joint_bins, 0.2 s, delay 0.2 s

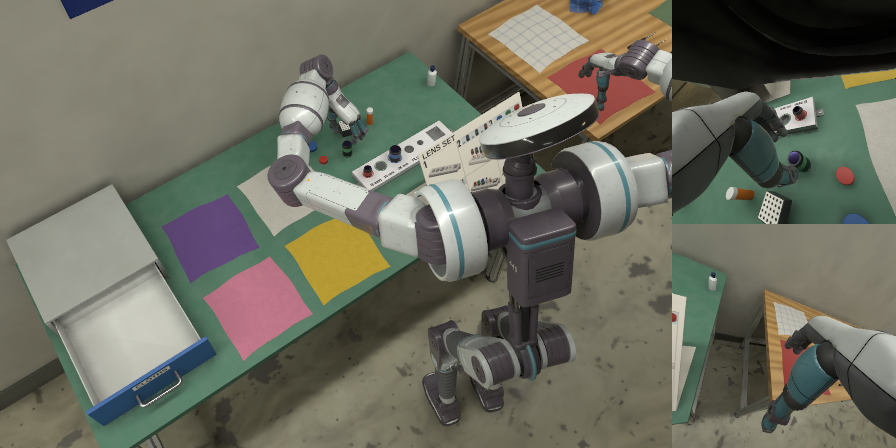R joints 70 107 -49 131 71 -53 47, 517 -502 282, 0 0 -100, 99 -15 0, 119, tips 21 -14 152, 30 130 154, 6 130 155. L joints 91 40 -68 72 107 -103 -106, 729 256 113, 0 0 -100, 76 65 0, 58, tips 21 -19 153, 29 -97 154, 6 -97 154. Torso joints 471. Base. Camera -620 606 1742, 52 -11 -85, -28 -96 -5

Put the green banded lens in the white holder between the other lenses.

128 128 128 128 128 128 128 255 128 128 128 128 128 128 128 128 128 125 127 123 125 127 134 124 124 128 128 128 128 128 128 128 128 128 128 128 128 128
